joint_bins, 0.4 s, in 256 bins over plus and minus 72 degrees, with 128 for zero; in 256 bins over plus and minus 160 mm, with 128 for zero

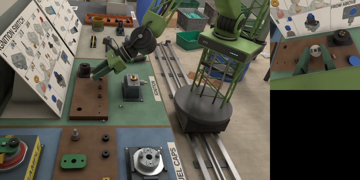R joints -2 50 91 -103 27 -52, 1105 -80 61, 66 -43 -62, -55 -84 0, 33. Torso joints 592. Base. Camera 1558 520 559, -62 -51 -59, -69 71 11

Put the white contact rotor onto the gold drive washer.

119 120 140 136 137 132 0 128 128 128 128
